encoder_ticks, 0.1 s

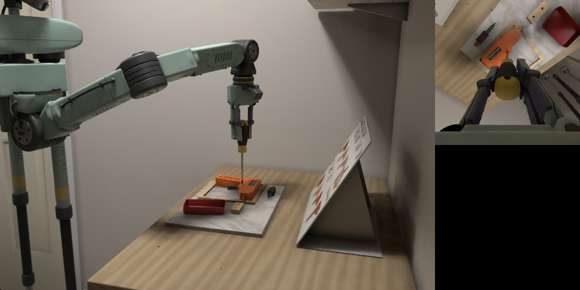R joints -8 115 -89 74 -66 97 109, 612 433 209, 0 0 -100, -42 -91 0, 30. Torso joints 608. Camera 1294 -687 449, -56 80 -21, 82 57 0
1953,3351,1032,2893,1292,3153,3288,30,608

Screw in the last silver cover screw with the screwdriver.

1952,3346,1039,2891,1285,3158,3563,0,608
